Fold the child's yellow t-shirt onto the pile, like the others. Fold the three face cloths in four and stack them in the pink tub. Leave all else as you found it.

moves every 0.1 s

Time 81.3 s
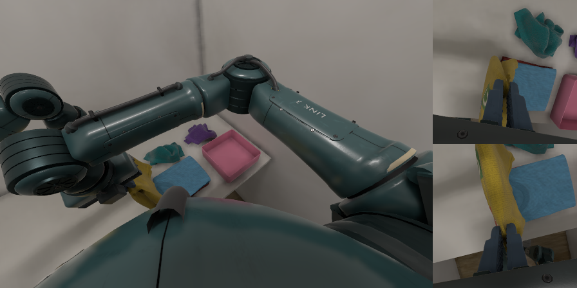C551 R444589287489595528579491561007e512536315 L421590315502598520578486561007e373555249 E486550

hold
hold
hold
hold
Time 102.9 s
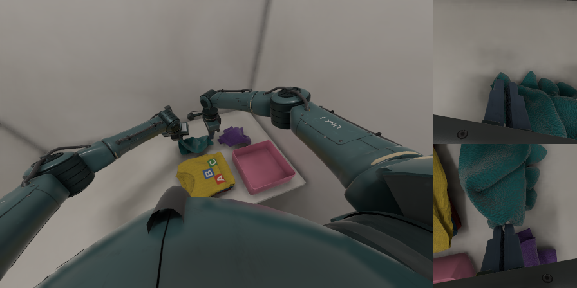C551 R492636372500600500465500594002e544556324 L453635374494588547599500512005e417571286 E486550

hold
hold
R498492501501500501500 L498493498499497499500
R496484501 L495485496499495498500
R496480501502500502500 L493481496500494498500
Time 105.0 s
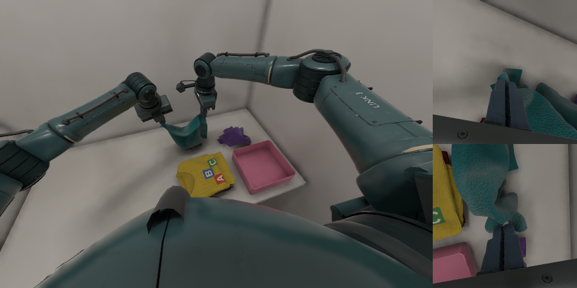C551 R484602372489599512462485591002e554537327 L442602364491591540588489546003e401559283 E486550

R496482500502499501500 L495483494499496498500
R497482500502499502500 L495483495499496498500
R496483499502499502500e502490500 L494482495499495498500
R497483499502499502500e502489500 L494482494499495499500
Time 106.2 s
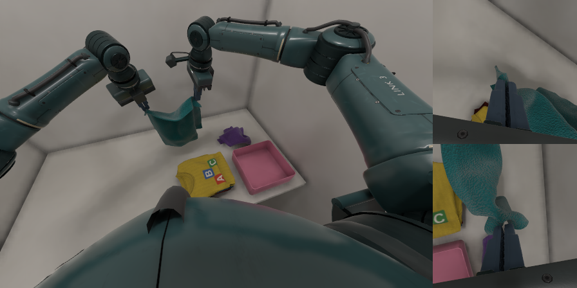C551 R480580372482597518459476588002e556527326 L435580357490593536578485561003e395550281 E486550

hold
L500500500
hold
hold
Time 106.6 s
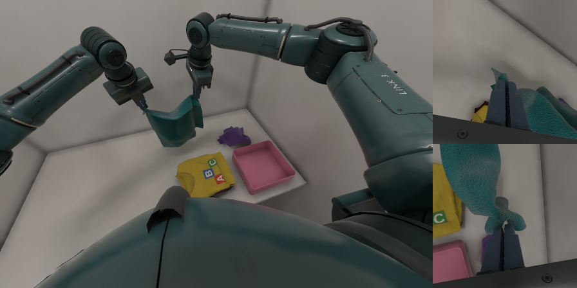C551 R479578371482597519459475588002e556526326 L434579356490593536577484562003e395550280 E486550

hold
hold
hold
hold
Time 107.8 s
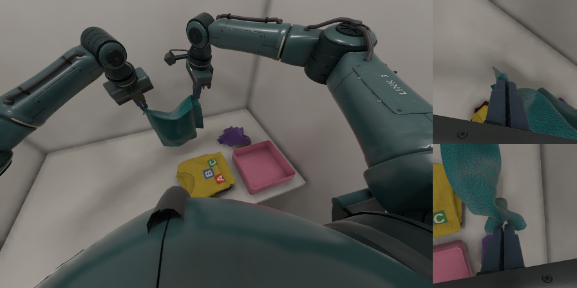C551 R479578371482597519459475588002e556526326 L434579356490593536577484562003e395550281 E486550

hold
hold
hold
hold
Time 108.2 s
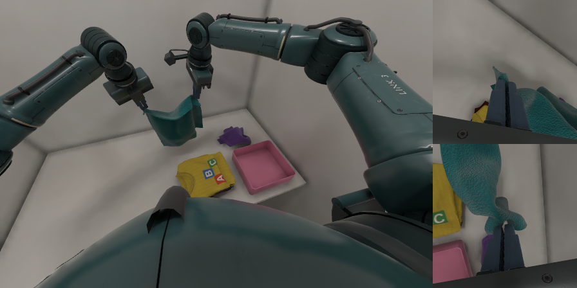C551 R479578371482597519459475588002e556526326 L434579356490593536577484562003e395550281 E486550

hold
hold
hold
hold
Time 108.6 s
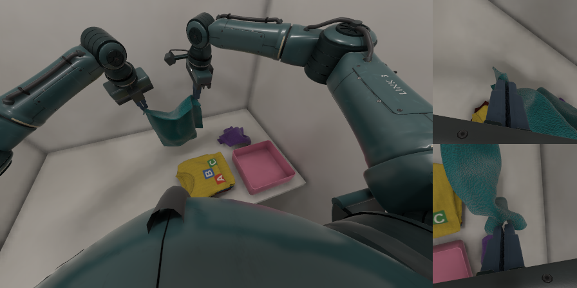C551 R479578371482597519459475588002e556526326 L434579356490593536577484562003e395550281 E486550

hold
hold
hold
hold
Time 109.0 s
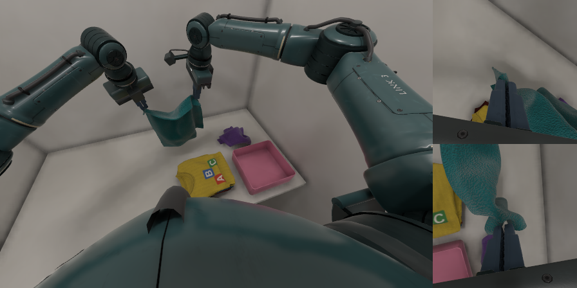C551 R479578371482597519459475588002e556526326 L434579356490593536577484562003e395550281 E486550

hold
hold
hold
hold
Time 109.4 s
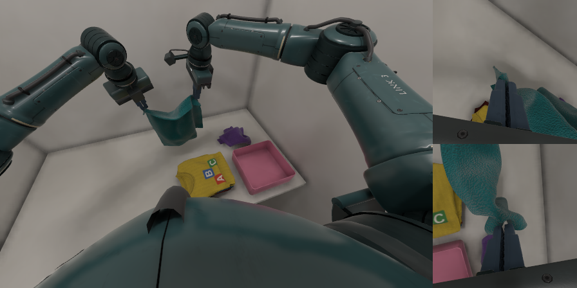C551 R479578371482597519459475588002e556526326 L434579356490593536577484562003e395550281 E486550

hold
hold
hold
hold
hold
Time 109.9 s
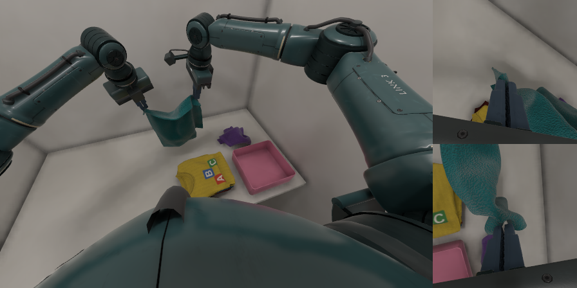C551 R479578371482597519459475588002e556526326 L434579356490593536577484562003e395550281 E486550

B500502507
B500505522
R499500500 B500509540
B500513553
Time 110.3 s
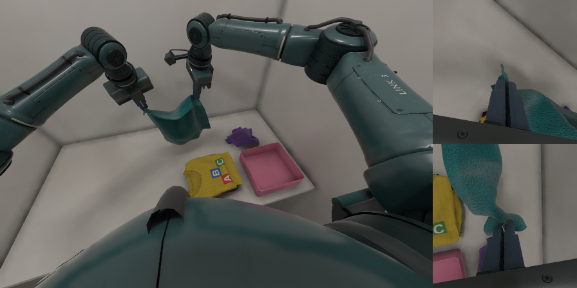C551 R479578372482597519459475588002e559526325 L434579356490593536577484562003e397550283 E486550

B500515560
B500514556
B500511548
B500507531
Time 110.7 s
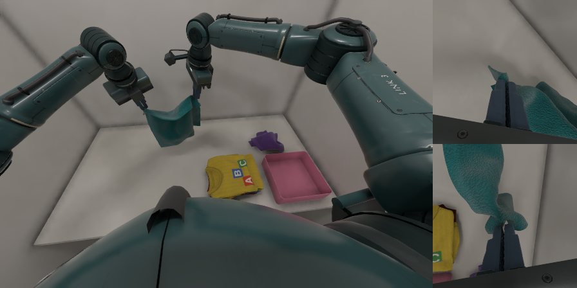C551 R480578372482597519459475588002e558526325 L435579356490593536577484562002e396550282 E486550

B500503513
hold
hold
hold
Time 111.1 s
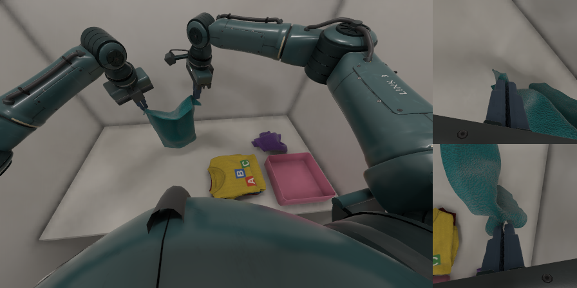C551 R480578372482596519459475588002e556526326 L434579356490593536577484562002e395550280 E486550

hold
hold
hold
hold
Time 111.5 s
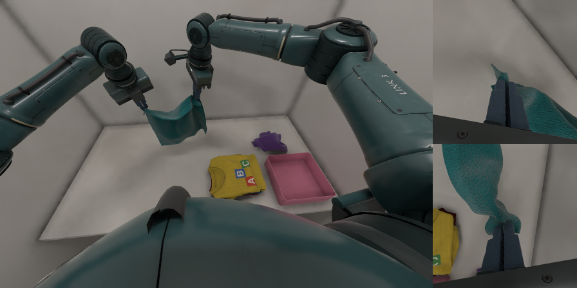C551 R480578372482597519459475588002e556526326 L434579356490593536577484562002e395550281 E486550

hold
hold
R494501492500501500500 L493501495
R488502485500502501500 L485502489499501500500
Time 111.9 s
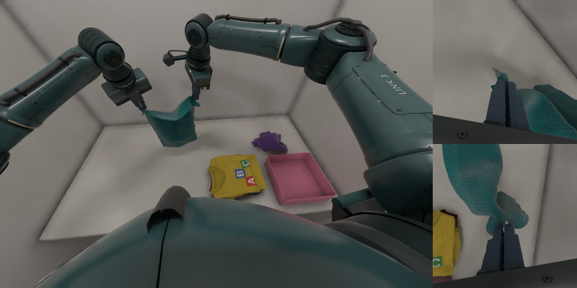C551 R478579369482596519460475588002e555526326 L433579355490593536577484561002e394550280 E486550

R484502481499502501500 L482502486499501499500
R485502480499503501500 L483502485499501499500
R488502480499503501500 L485503486
R489502481499502501500 L486502485499501500500
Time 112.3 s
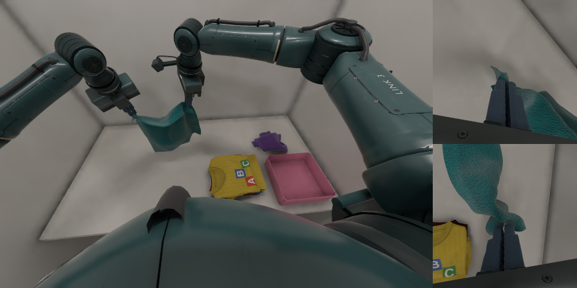C551 R473580362482596519464475590002e554526326 L426580349491593535578484560002e387551273 E486550

R490502481499502501500 L487502485498501499500
R492503480499503501500 L488503485
R496502480499503501500 L490503485
R498502480499503501500e504495499 L492502484499501500500
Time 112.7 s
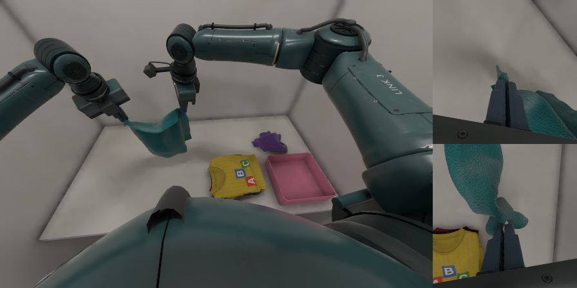C551 R470581353481596518469476592002e553526326 L421581342493594534579484560002e382552267 E486550

R500502480500502501500 L494502484
R502503479500502500500 L495503484499502499500
R502503480499502500500 L495503484
R502503480499502501500 L495503483499501500500
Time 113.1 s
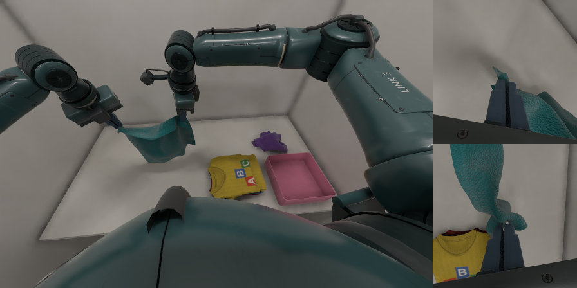C551 R470582344481596519472476593002e555525326 L419582335494594533580484558002e378553261 E486550

R503503479499502501500 L496503482498501500500
R503503478499503500500 L497503481498502500500
R503503478 L497503481
R503503477500502500500 L497503481499501500500
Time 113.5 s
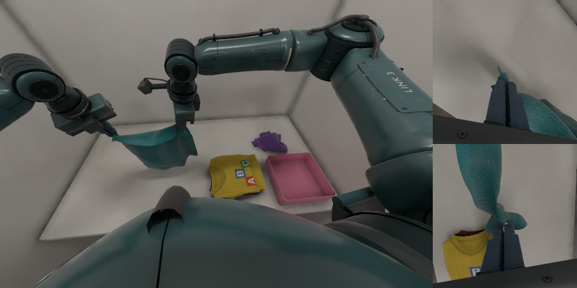C551 R472583334481596519475477594002e557525326 L417583327495595532581485556002e375553255 E486550

R503503477500502501500e503496499 L498503481499502499500
R504503478499503501500 L500503480
R504503477499503500500 L501503479499501500500
R504503478499502500500 L501503481499501500500
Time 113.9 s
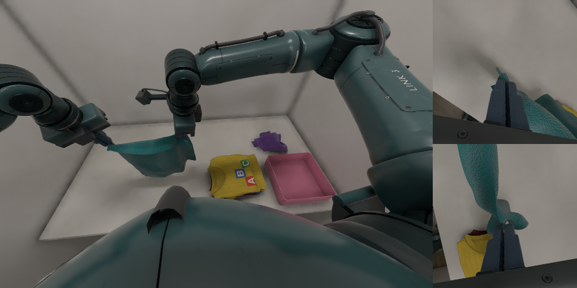C551 R473584325481596519479477595002e558523325 L417584318496595531583486555002e372553248 E486550

R503502486 L500502489
L500501496
hold
hold
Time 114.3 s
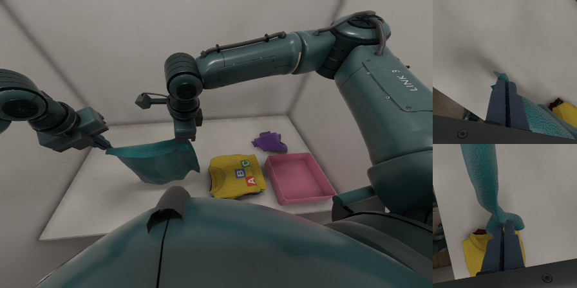C551 R474585322481596518479478595002e558523325 L417585316496595531583486554002e371553246 E486550

hold
hold
hold
hold
